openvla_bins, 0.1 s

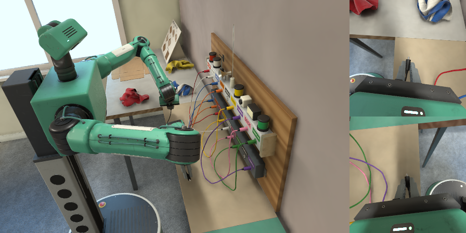R 57 255 1162, 25 97 0, -95 25 -20, 13. L -23 -57 1606, 7 35 93, 99 -9 -4, 12. Base. Camera 913, -10 -82 -56

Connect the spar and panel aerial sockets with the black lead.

132 122 124 126 116 119 1 131 128 112 129 139 135 0 128 128 128
